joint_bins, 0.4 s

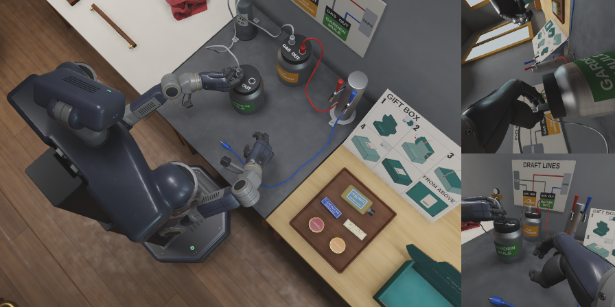R joints 10 -14 25 128 58 -80 -15, 369 -192 190, 21 57 -79, 97 -1 25, 31, tips 15 24 124, 24 69 125, 6 70 125, -10 40 66, -22 39 60. L joints 13 -4 -32 113 28 -29 -99, 510 24 226, 95 6 -30, -13 97 -21, 10, tips 12 -38 123, 25 -62 127, 7 -63 127, -10 -43 55, -22 -42 51. Torso joints 639. Base. Camera 89 -535 1556, 14 26 -96, 71 -70 -8

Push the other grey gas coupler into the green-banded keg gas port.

116 95 98 126 94 168 124 81 128 128 128 128 128 128 128 128 128 128 128 128 128 128 128 127 126 125 134 118 125 137 50 126 141 131 128 117 130 129 118 130 128 128 128 128 128 128 128 128 128 128
